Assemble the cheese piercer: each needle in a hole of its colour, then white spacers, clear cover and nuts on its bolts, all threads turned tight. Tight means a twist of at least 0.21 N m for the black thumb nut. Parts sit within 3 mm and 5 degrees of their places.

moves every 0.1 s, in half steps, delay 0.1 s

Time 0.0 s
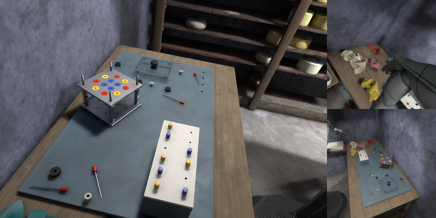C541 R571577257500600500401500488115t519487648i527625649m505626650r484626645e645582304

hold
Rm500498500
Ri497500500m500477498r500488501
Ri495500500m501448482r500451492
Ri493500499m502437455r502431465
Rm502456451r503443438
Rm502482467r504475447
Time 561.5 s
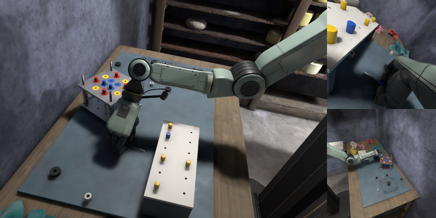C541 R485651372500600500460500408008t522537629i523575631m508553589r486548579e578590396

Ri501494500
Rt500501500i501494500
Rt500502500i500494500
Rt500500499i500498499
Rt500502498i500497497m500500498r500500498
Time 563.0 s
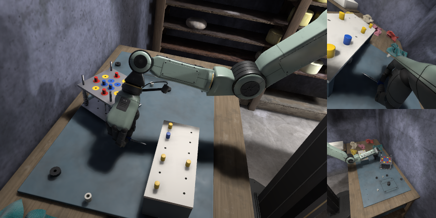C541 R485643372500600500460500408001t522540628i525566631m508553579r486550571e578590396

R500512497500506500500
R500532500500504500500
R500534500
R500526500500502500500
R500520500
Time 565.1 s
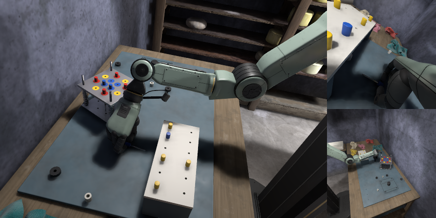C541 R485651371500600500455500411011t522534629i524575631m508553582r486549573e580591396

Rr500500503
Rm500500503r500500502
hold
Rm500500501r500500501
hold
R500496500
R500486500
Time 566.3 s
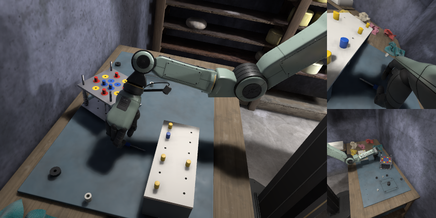C541 R485642371500600500455500411009t522536629i524577631m508552589r486549579e580591396

R500480500
hold
hold
R500516500500494500500t500499500i499501500
R501530502500488500500
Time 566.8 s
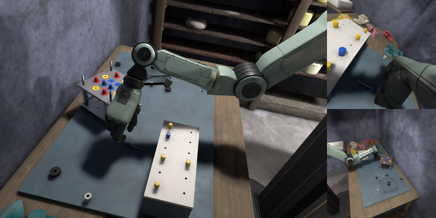C541 R485637371500600500455500411009t522536629i524577631m508552589r486549579e579591396

R501540502500484500500i500501500
R500542500498484501500
R500538500498490501500
R500532500
R500524500
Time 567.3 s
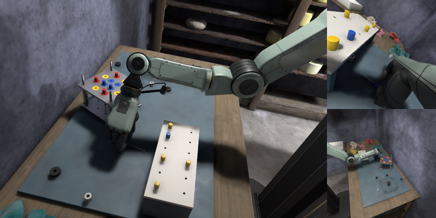C541 R485647372500600500466500406011t522535629i523578631m508552589r486549579e576588396

R500516500
R500508500
hold
hold
Rt500502500i500498500
Rt500505500i500495500
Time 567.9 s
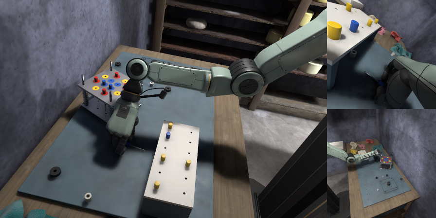C541 R485651372500600500466500406011t522535629i524578631m508552589r486549579e576588396

Ri500495500
Ri500495500
Ri501495500
Ri501495500
Rt500502500i500494500
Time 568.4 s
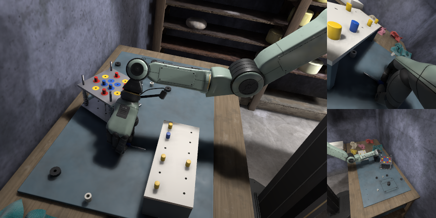C541 R485651372500600500466500406003t522540629i524571631m508552589r486549579e576588396

Rt500504500i500499500
Rt500501499i500499499
Rt501502498i501497498m500500497r500500498
R500500500t501502498i501495497m500500496r500500496
R500492500t501504498i501495498m500500496
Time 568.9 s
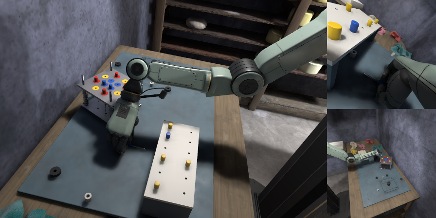C541 R485651372500600500466500406001t522541629i524569631m508552589r486549579e576588396

R500482500m500500496r500500497
R500478500m500500496r500500497
R500476500m500500496r500500497
R500470500500502497500m500500496r500501497
R500466500502504499500
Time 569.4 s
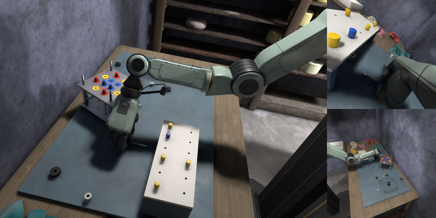C541 R485647372500600500466500406000t522541628i525567631m508553582r486549573e576588396

R500474500500510500500m500501497r500501497
R502488499500514500500
R500512500500512500500
R500532500500510500500
R500536500
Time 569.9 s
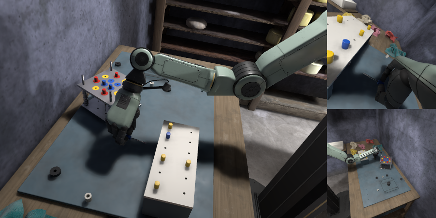C541 R485642371500600500458500409000t522541628i525567631m508554578r486550569e579590396

R500528500500502500500
R500520500
R500518500
R500510500
hold
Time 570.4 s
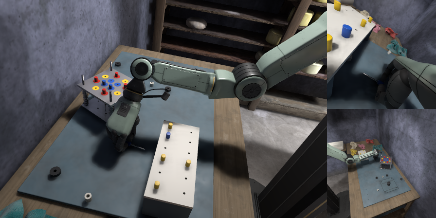C541 R485650371501600500455500411000t522541628i525567631m508554577r486550569e579591396

R500500500
hold
Rt500503499i500497498r500501500
Rt500501500i500499500r500501500
Rt500499500i500501500r500499500
Rr500499500
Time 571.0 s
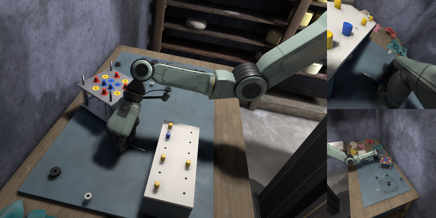C541 R485651371500600500455500411001t522541629i524568631m508554577r486551569e580591396

Rt500499500i500501500
Rt500499500i500501500
Rt500497500i500503500
Rt500494500i499508499m500499504r500499503
Rt500496500m500499507r500499506
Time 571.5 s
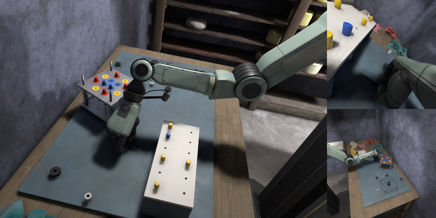C541 R485651371500600500455500411004t522539629i525570631m508554577r486550569e580591396

Rm500500507r500499507
Rt500501500m500500507r500500506
Rm500500505r500500504
hold
Rr500500501
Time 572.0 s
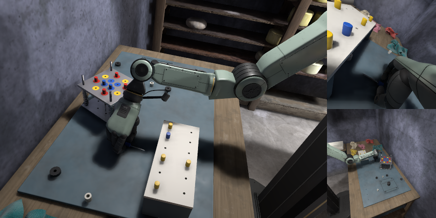C541 R485651371500600500455500411010t522535629i524577630m508552588r486549578e580591396

Rm500500501r500500501
hold
R500496500
R500484500
R500472500
R500460500
R500452500
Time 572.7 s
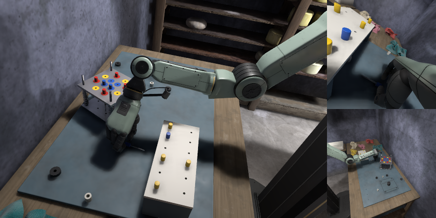C541 R485647371500600500455500411010t522536629i524577630m508552589r486549580e580591396

R500456500
R500466500
R500480500
hold
hold
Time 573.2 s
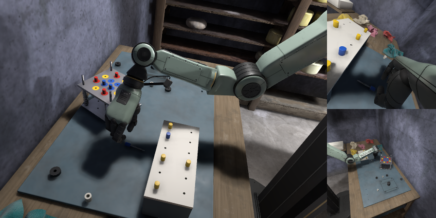C541 R485637371500600500455500411010t522536629i524577630m508552589r486549580e579591396

hold
R500516500500496500500t501499500i500501500
R501530502500492500500
R501540502500488500500t500499500
R498542501498488501500
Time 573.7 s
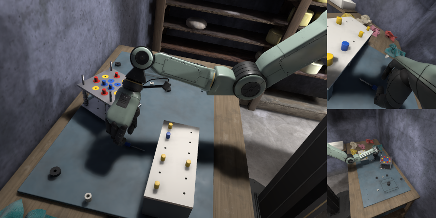C541 R485642372500600500459500409011t523535628i524578630m508552589r486549580e578590396

R498538501
R501530502500498500500
R502524499
R500516500
R500508500
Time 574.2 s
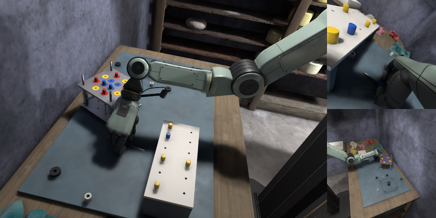C541 R485651372501600500463500407011t522535628i524578630m508552589r486549580e577589396

R500502500
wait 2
Rt500501500i500499500
Rt500505500i500495500
hold
Ri500495500
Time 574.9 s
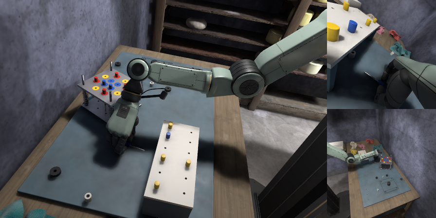C541 R485651372500600500463500407007t522538628i524575630m508552589r486549580e577589396

Ri501495500
Ri501495500
Rt500501500i501495500
Rt500503500i500495500
Rt500499500i499500500
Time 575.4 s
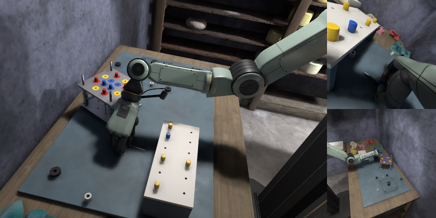C541 R485651372500600500463500407001t522540629i525568631m508552589r486549580e577589396

Rt500502499i500499499m500500499r500500499
R500500500t501503498i501497498m500500496r500500496
R500492500
R500482500t500504499i500496499m500500496r500500496
R500478500m500500496r500500497
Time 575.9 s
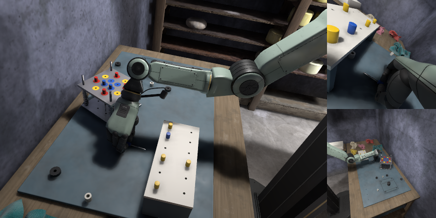C541 R485650372500600500463500407000t523541628i525568630m508553586r486549576e577589396

R500478500m500500496r500500497
R500472500500502500500i501496498m500500496r500501497
R500466500500504500500
R500472500500506500500m500501497r500501497
R499486498500510500500
